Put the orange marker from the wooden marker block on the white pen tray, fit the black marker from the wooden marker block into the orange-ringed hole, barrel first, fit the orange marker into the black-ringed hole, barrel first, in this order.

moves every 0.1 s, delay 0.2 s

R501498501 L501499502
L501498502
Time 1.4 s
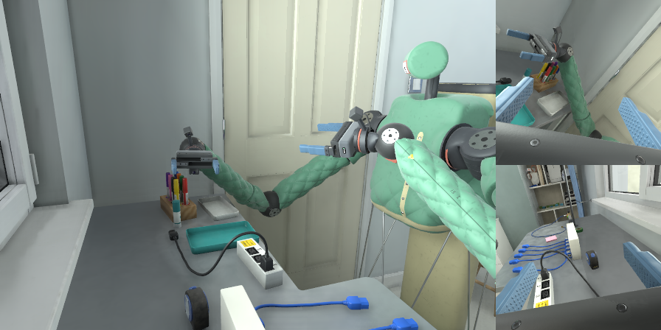C516 R461565476521507403403494478110e525637596 L541540476420507559553465577110e650606362

R501495502e500496497 L501494501e500497501
R501490502e500491497 L500490501e500493501
R501486501e500487497 L500487502e500489501
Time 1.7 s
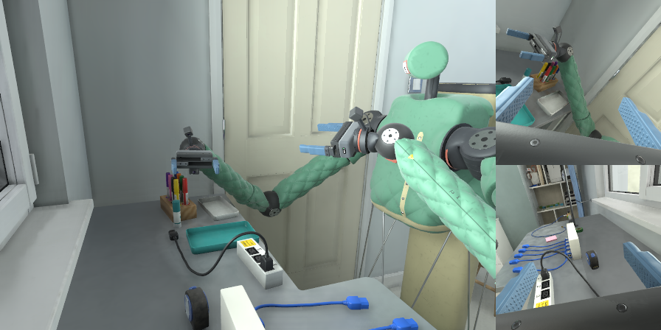C516 R462565476521507403403494478110e525637596 L541540476420507559553464577110e650605362

R501483501e500484497 L501484502e500486501
R500480502e500480497 L501480501e500482501
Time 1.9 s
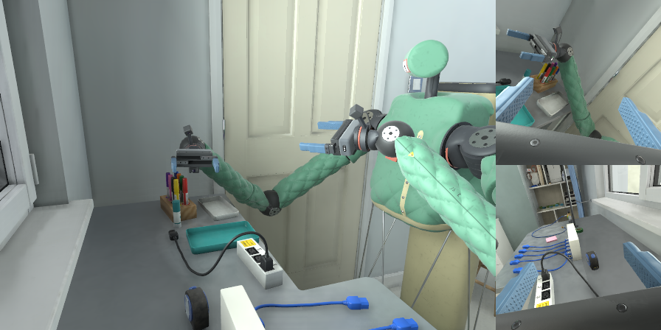C516 R462562476521507403403494478110e525634596 L541538476420507559553464577110e650602362

R500476502e499477497 L501476501e499479500
R501473501e498476497 L501473502e497478500
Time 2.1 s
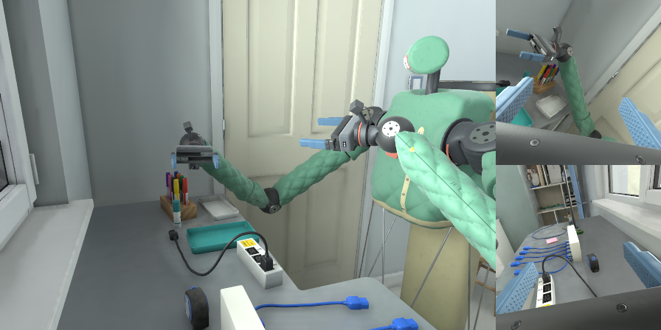C516 R462559476521507403403494478110e525630596 L541534476420507559553464577110e650598362

R501473501e498476496 L501473502e496478500
R500474502e498477496 L500475502e497479501
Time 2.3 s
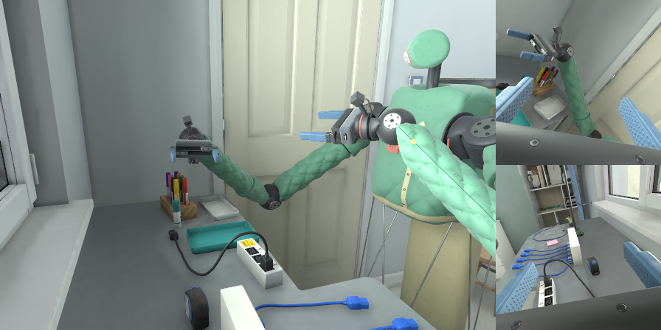C516 R461555476521507403403494478110e524627596 L541530475420507559553464577110e650596361

R500477502e499478497 L500477502e499480501
R501478501e500478497 L501478502e500481501
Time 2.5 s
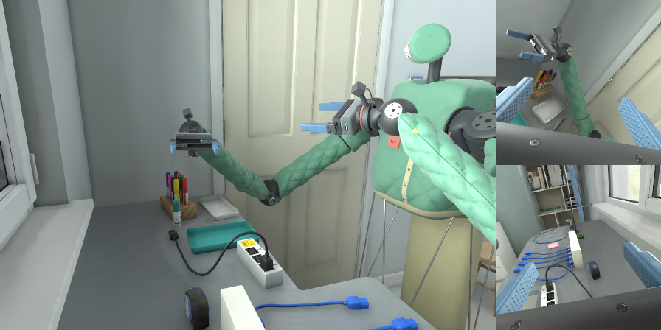C516 R462549476521507403403494478110e524622596 L541524476420507559553464577110e649590361

R501478501e500478497 L501477502e500481501
R501476501e500478496 L501477501e500480501
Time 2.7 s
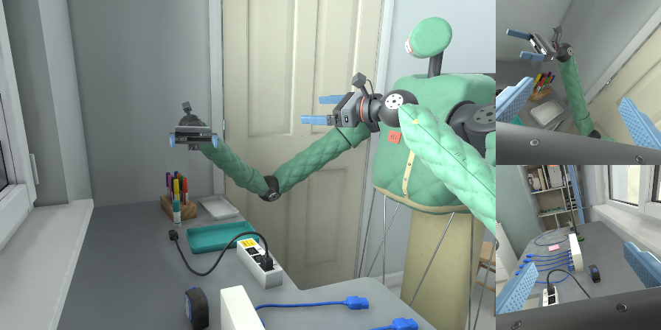C516 R461544476521507403403494478110e524615596 L541519476420507559553464577110e649583361

R501477502e500478497 L501478501e500480501
R501478502e500479497 L501478502e500481501
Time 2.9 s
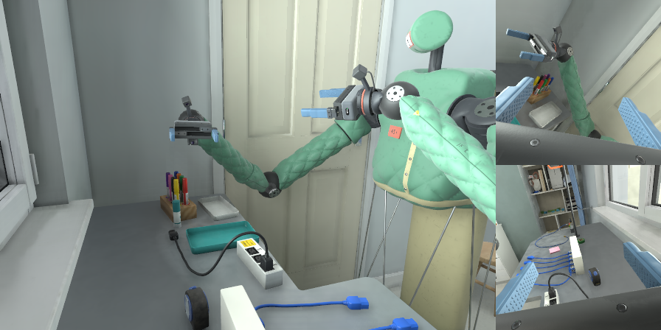C516 R461539476521507403403494478110e524611596 L541514476420507559553464577110e649579361

R500477502e499478497 L501476502e499480501
R500477501e499478496 L501477502e499480501
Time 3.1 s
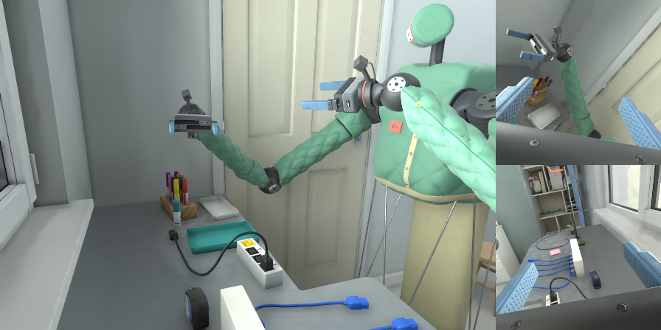C516 R462534476521507403403494478110e524606596 L541510475420507559553464577110e649574361

R501478501e499479496 L501479502e500481501
R501479501e500479497 L501479502e500482501
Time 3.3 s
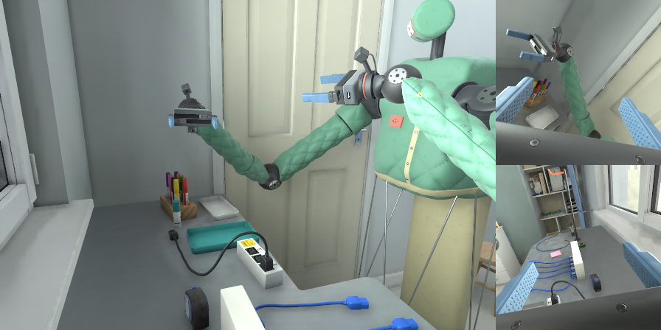C516 R461530476521507403403494478110e524602596 L541505476420507559553464577110e649570361

R501478502e500478497 L501478502e499481501
R501478502e500478497 L500478502e499481501
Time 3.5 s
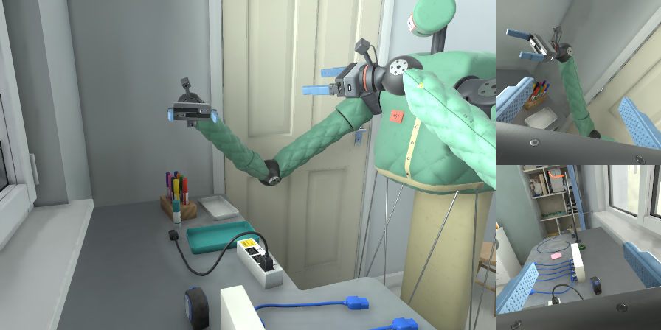C516 R461525476521507403403494478110e524597596 L541500476420507559553464577110e649565361

R501477502e499478496 L500477502e499481501
R501476502e499477496 L501476502e499480501
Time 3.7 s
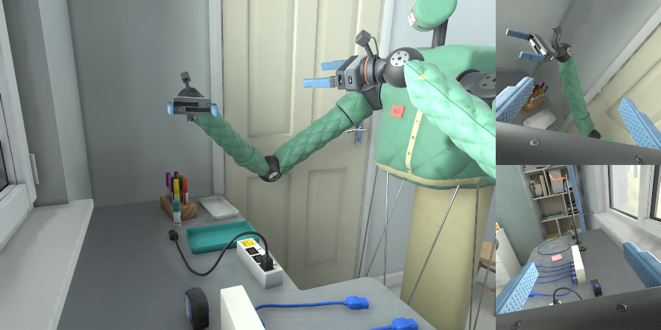C516 R461521476521507403403494478110e524593596 L541496476420507559553465577110e649561361

R501475502e499477496 L501476502e499479500
R501478501e499479496 L501479502e500481501
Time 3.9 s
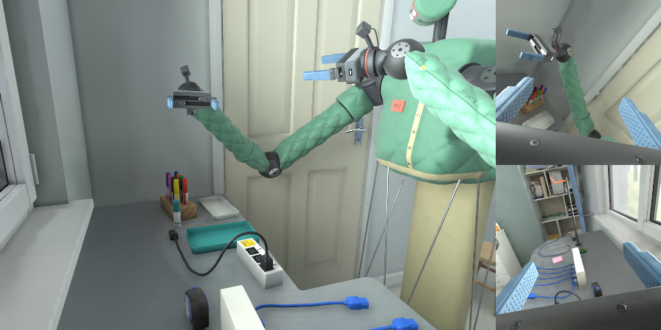C516 R461516476521507403403494478110e524588596 L541491476420507559553464577110e649556361

R500478501e499479496 L501478501e500482501
R500478502e499478496 L501478501e499481501
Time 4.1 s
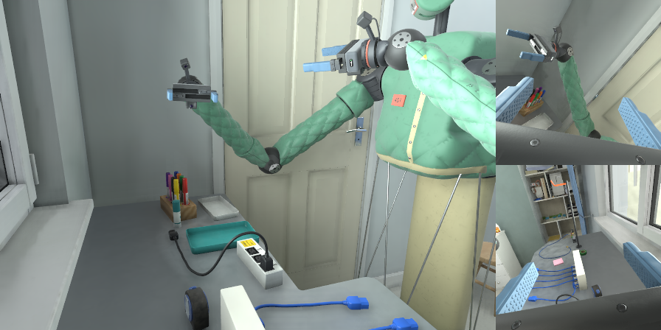C516 R462511476521507403403494478110e524583596 L541486476420507559553464577110e649551361

R501478502e499478496 L501478502e499481501
R501479502e500479497 L501479503e499482501
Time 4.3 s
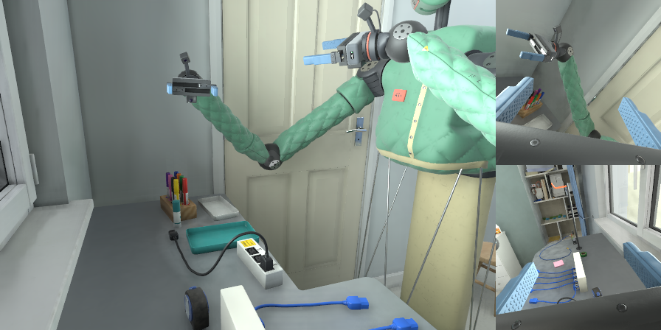C516 R461507476521507403403494478110e524579596 L541482475420507559553464577110e649547361

R501479502e499479496 L501479502e499482501
R501479502e499479496 L501479502e500482501
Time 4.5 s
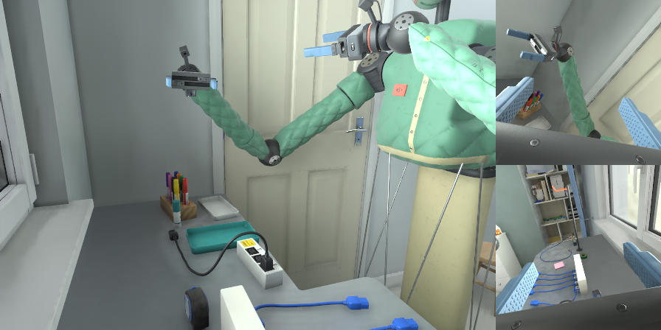C516 R461503476521507403403494478110e524575596 L541478475420507559553464577110e649543361

R501479501e500479496 L501479502e500482501
R501477501e499477496 L501477502e499480501
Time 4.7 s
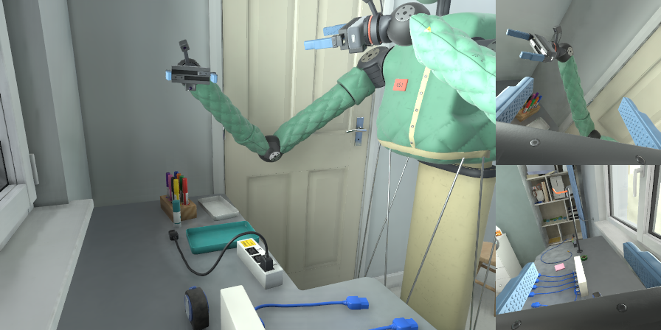C516 R461498476521507403403494478110e524570596 L541473475420507559553464577110e649538361

R501477502e499477496 L501477502e499480501
R501479502e500479496 L501480502e500482501
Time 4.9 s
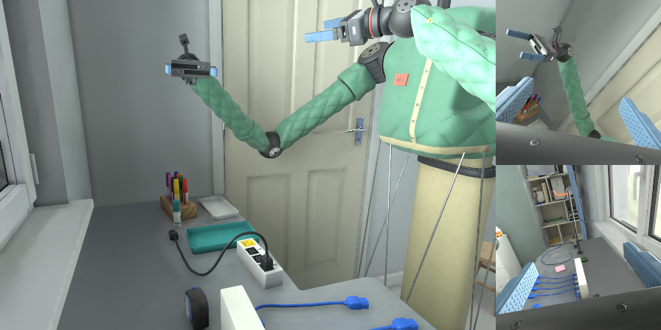C516 R461494476521507403403494478110e524566596 L541469475420507559553464577110e649534361

R500483502e501481496 L501483502e502485502
R500488502e501485496 L501488502e502489502
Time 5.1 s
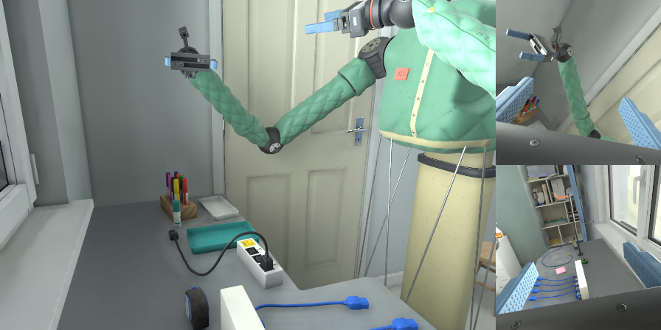C516 R462489476521507403403494478110e524561596 L541464475420507559553464577110e649529361

R501492502e500490496 L501491502e500493501
hold
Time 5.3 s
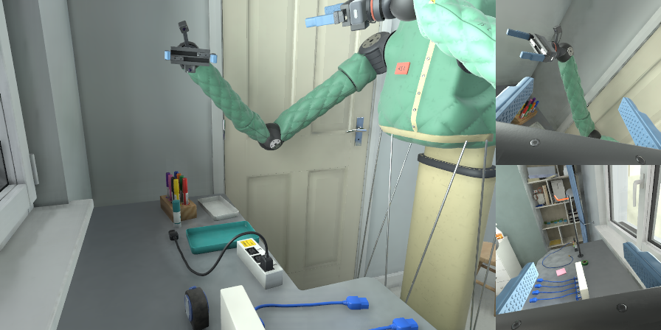C516 R461487476521507403403494478110e525560596 L541462475420507559553464577110e650528361

L500497502
hold
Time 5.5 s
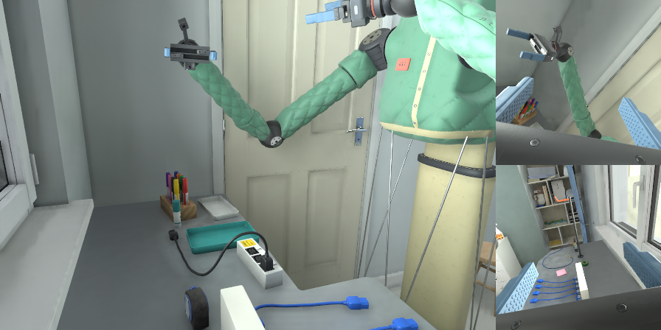C516 R462485476521507403403494478110e525558596 L541460475420507559553464577110e650526362

R501497502
R501497502
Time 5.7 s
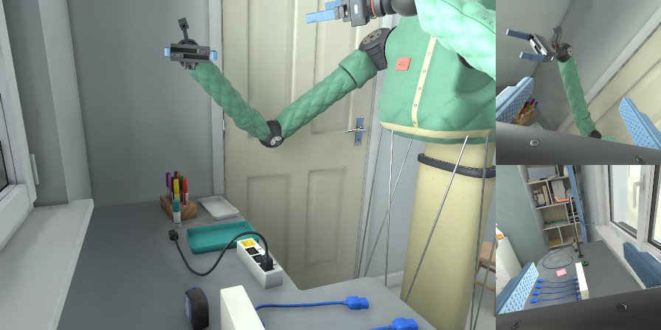C516 R461485476521507403403494478110e525558596 L541460475420507559553464577110e650526362

R501498502500500500460
R499506499501503499460
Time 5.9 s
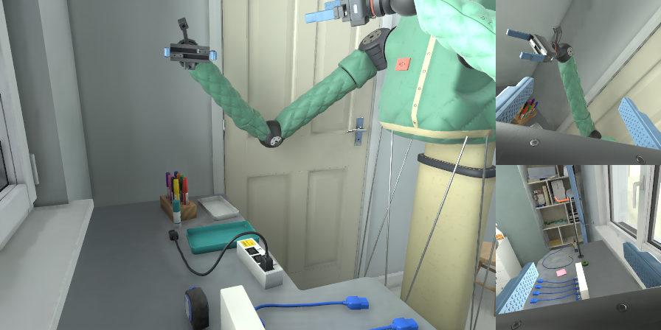C516 R461485476521507403403494478110e525558596 L541460475420507559553464577110e650526362

R497516495502506499460
R493529491503511498460
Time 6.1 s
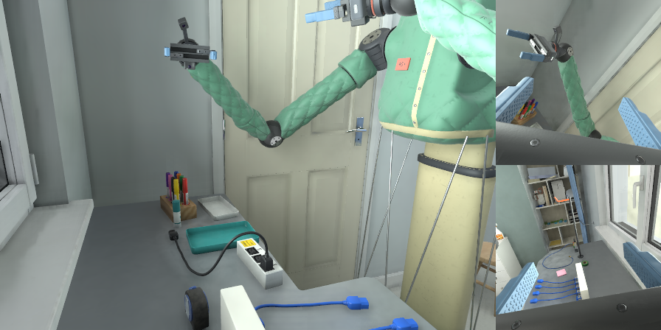C516 R461486476521507402402494479096e525558597 L541460475420507559553464577110e650526362

R490540487504515496460
R488547486505517495460
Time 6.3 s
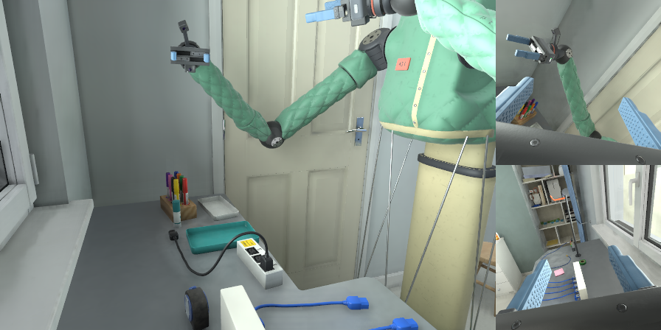C516 R460490474515509402401496484070e527561598 L541460475420507559553464577110e650526362

R487550486506518495479
R484551489506518495500
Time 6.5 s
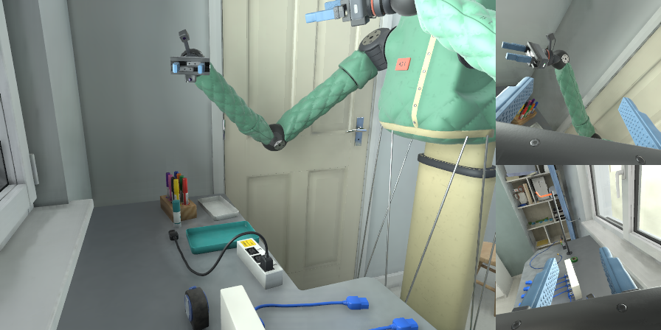C516 R458500470504512401400500496032e531565599 L541460475420507559553464577110e650526362

R481551491507518495500
R477550496507517495500
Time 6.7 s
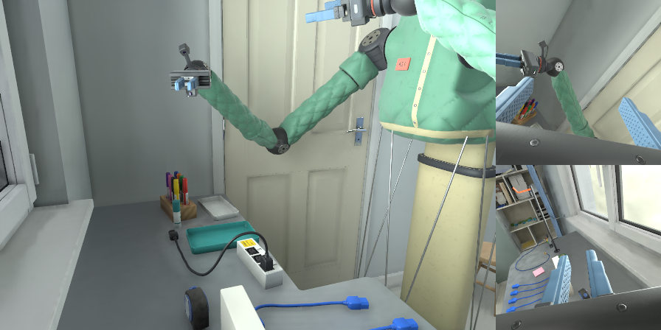C516 R455509468494516401400502506022e533567599 L541460475420507559553464577110e650526362

R472552501508517494500
R469546511509516493500e510509485
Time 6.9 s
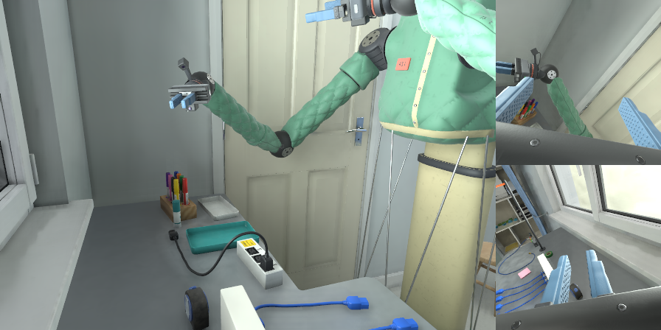C516 R450523465479522405403506522022e537571599 L541460475420507559553464577110e650526362

R466542521510515493500e515513471
R469536531511514492500e519515463
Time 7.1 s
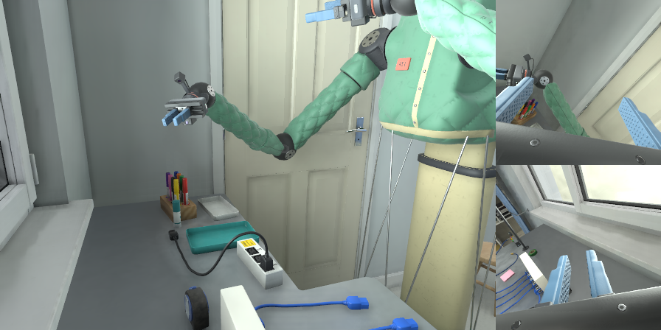C516 R443534466469529409407509534022e540574597 L541460475420507559553464577110e650526362

R472533540512513491500e519513461
R478527548513512490500e517510464
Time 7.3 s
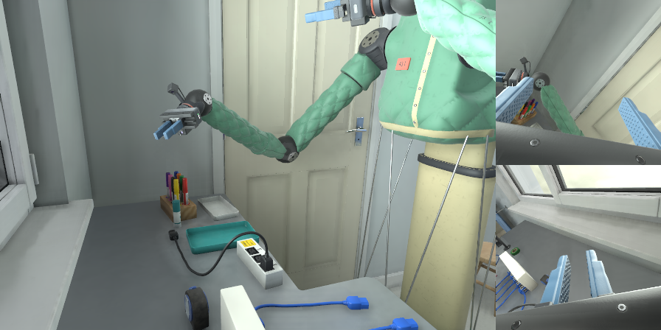C516 R436543471462537415411511544022e545578590 L541460476420507559553464577110e650526362

R485524553514512490500e515508465
R492520556514512490500e515506467
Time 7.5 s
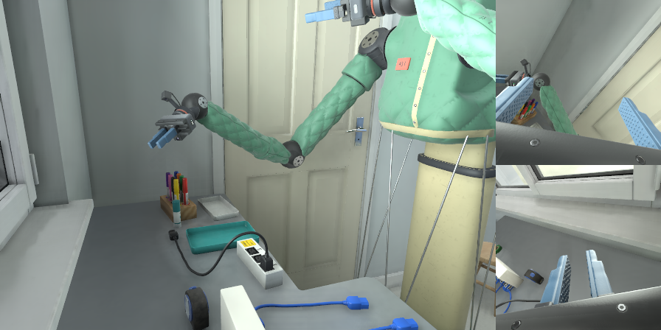C516 R430550480458547423416513553022e549580584 L541460475420507559553464577110e650526362

R496520559514512490500e514505467
R501517559513511490500e513503467
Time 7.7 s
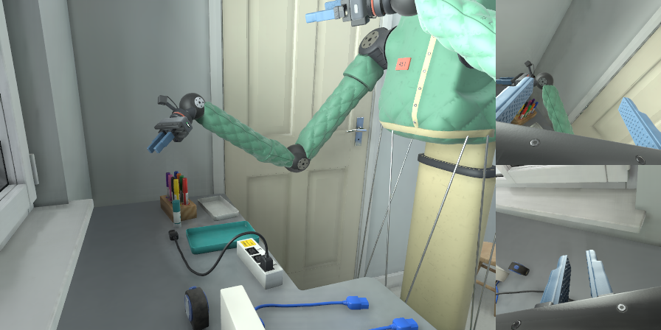C516 R427555491455558432422513561022e553583577 L541460475420507559553464577110e650526362

R506515559513510490500e512501467
R509514559514510491500e511498467
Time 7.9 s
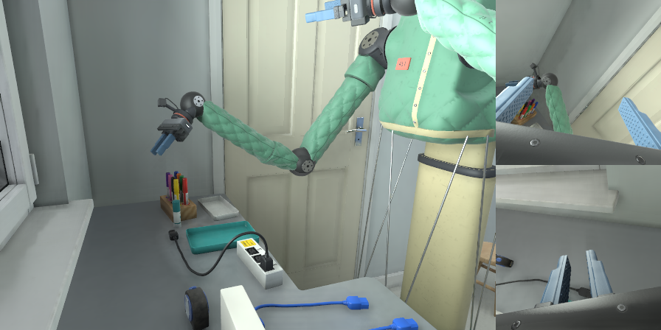C516 R427560503455567441429512569022e557584571 L541460476420507559553464577110e650526362

R511514561515511491500e508498475
R512513559514511490500e504497482
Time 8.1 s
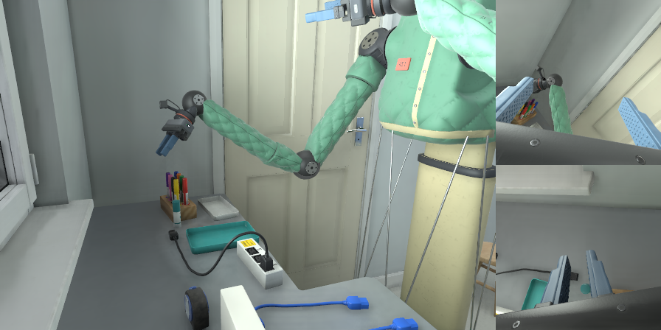C516 R428563516456575451434510575022e560585564 L541460475420507559553464577110e650526362

R512511556512510491500e500498495
R510508545510507493500e499498497
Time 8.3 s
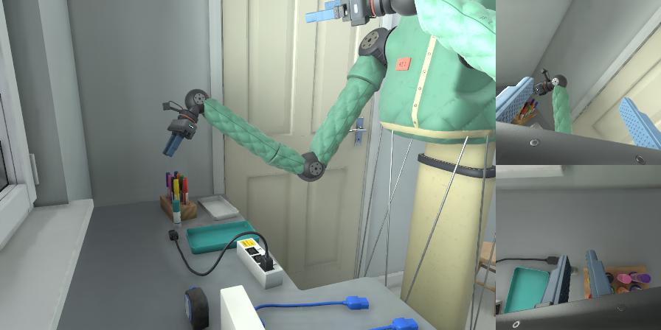C516 R430566528457582463441506581022e562585561 L541460475420507559553464577110e649526362

R507505532507505495500e498496491
R504502516504503497500e498495490
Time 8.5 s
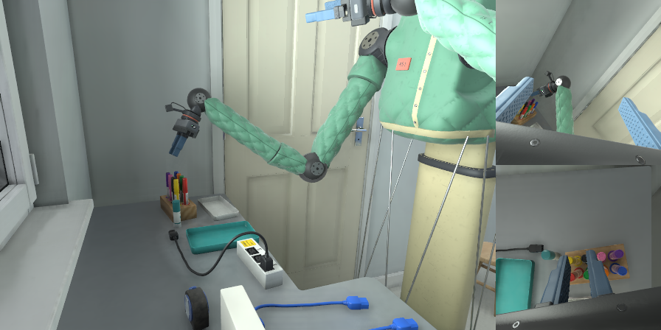C516 R433569540460587473447503585022e563585561 L541460475420507559553464577110e649526362

Re497496495
hold
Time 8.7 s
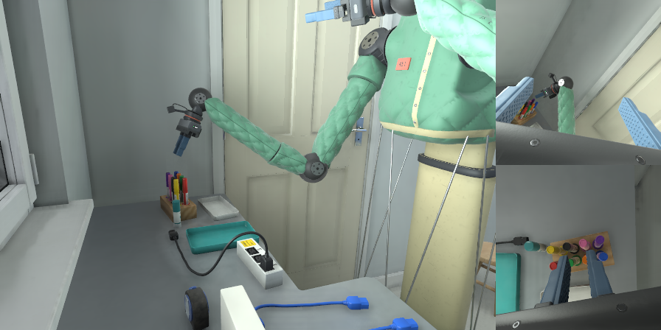C516 R434570545462590477450501587022e563584558 L541460476420507559553464577110e650526362

hold
hold
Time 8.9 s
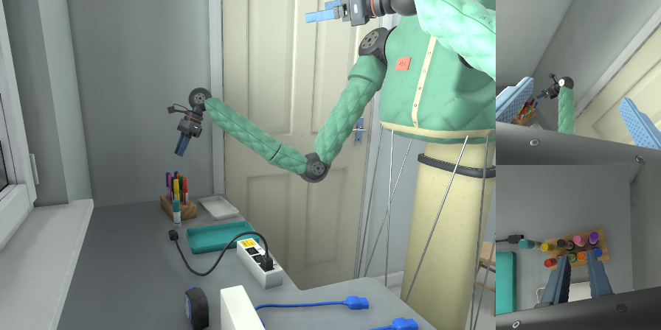C516 R434570545462590478450500587022e563584558 L541460475420507559553464577110e650526362

hold
R501498502
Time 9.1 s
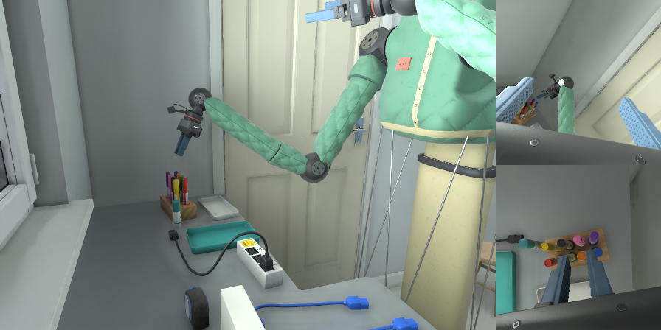C516 R434570545462590479450500587022e563584558 L541460475420507559553464577110e649526362

hold
R501498502
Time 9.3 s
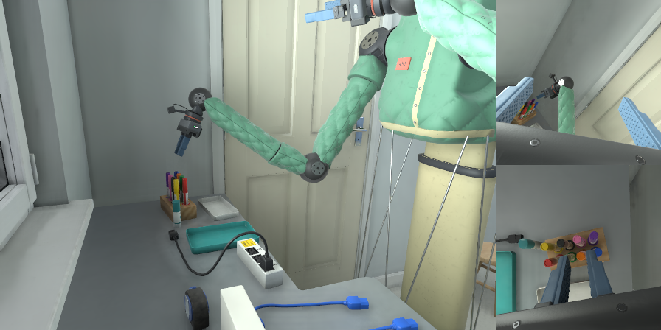C516 R434570545462590478450500587022e563584558 L541460476420507559553464577110e649526362

hold
hold
R500507500
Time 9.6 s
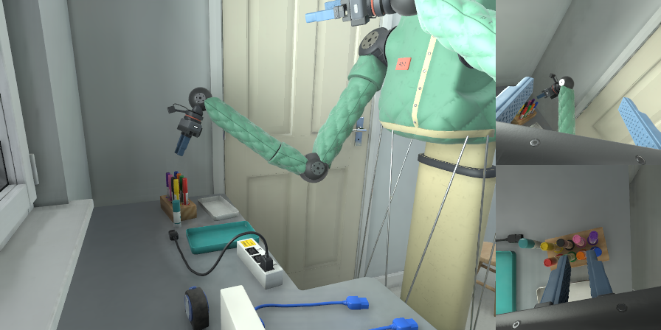C516 R434570545462590478450500587022e563584558 L541460475420507559553464577110e650526362

R498516498
R498523497
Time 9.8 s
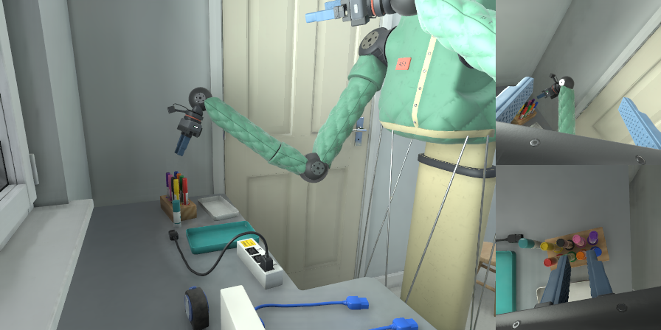C516 R434571545462590478450500587022e564584558 L541460475420507559553464577110e650526362

R498525498
R500524499e504504504
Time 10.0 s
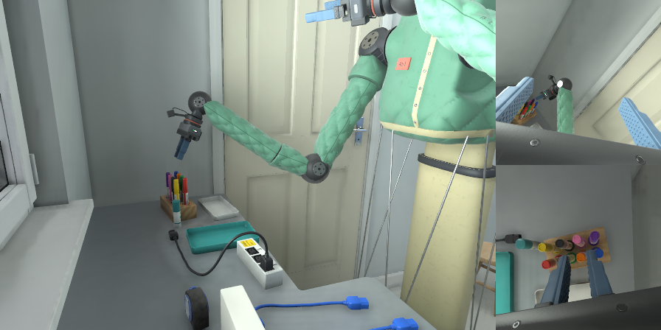C516 R433576544462590478450500587022e565585558 L541460475420507559553464577110e650526362

R500520501
R501520502
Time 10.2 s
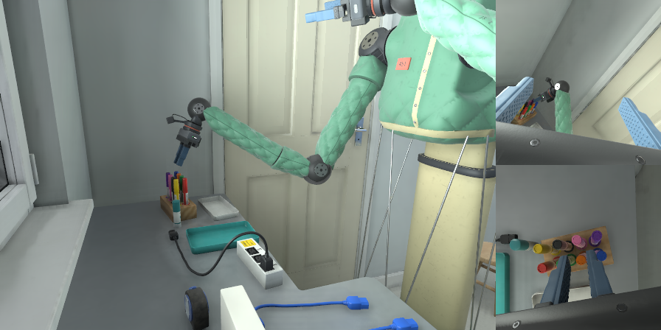C516 R433580544463590478450500587022e566586558 L541460475420507559553464577110e650526362

R501522501
R501518501
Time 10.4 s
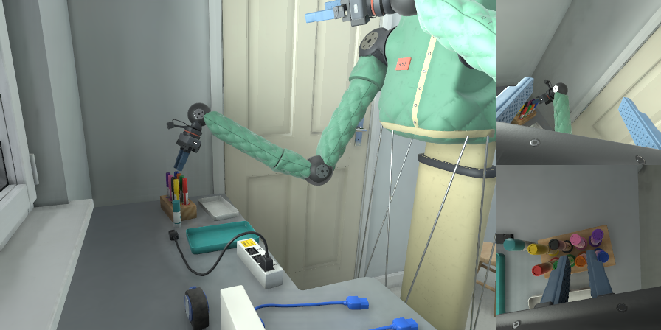C516 R433586544462590478450500587022e569588559 L541460475420507559553464577110e650526362

R500512501
R500506501
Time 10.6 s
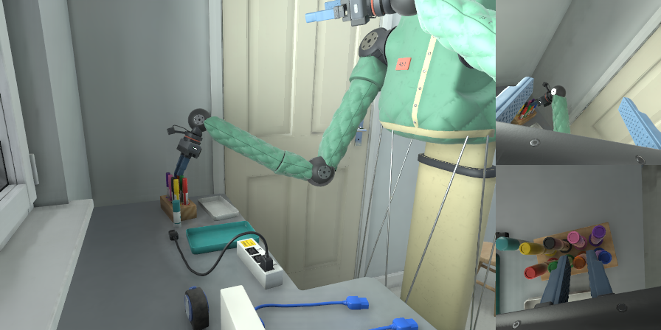C516 R433591544462590478450500587022e570589559 L541460476420507559553464577110e650526362

hold
R501499502
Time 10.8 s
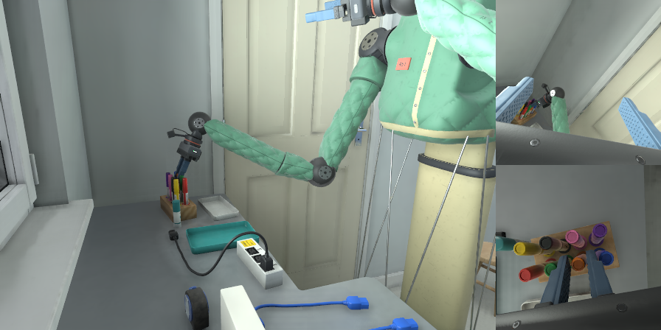C516 R433592544462590478450500587022e571589559 L541460475420507559553464577110e650526362

R501499502500499500487
hold
R501499501500500500500
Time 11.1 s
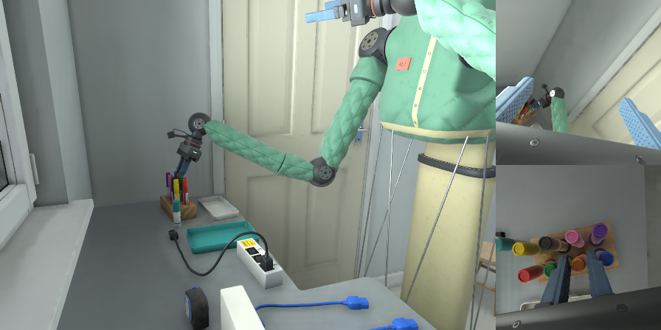C516 R433593544462590478450500587022e571589559 L541460475420507559553464577110e650526362

hold
hold
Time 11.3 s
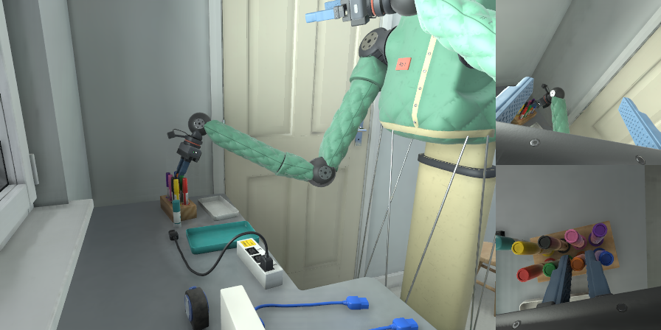C516 R433593544463590478450500586016e571589560 L541460475420507559553464577110e650526362

hold
R500490501
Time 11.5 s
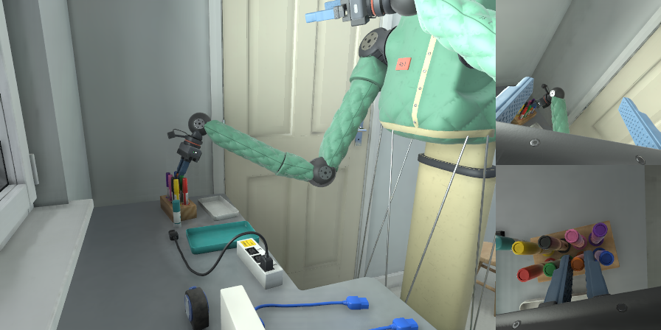C516 R433593544462590478450500587016e571589559 L541460475420507559553464577110e650526362

R500480501e489494500
R500467501e485491499
